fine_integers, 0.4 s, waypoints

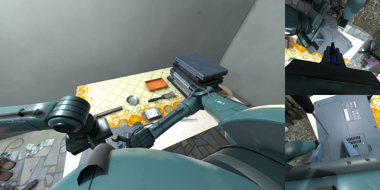R 264 32 39, 15 56 -82, 97 -25 1, 66. L 270 74 190, 1 0 -100, -19 98 0, 17. Base. Head -20 45. Camera 105 -28 572, 67 -24 -71, -34 -94 0
26426,3186,3929,-21230,-16555,-6795,6574,26971,7444,19001,-3068,31187,32,1658,0,0,0,-3506,7842

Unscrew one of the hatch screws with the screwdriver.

26555,3238,3756,-21273,-16569,-6839,6573,26808,7735,18600,-17633,25905,4,0,-8,-3,2,-3512,7838
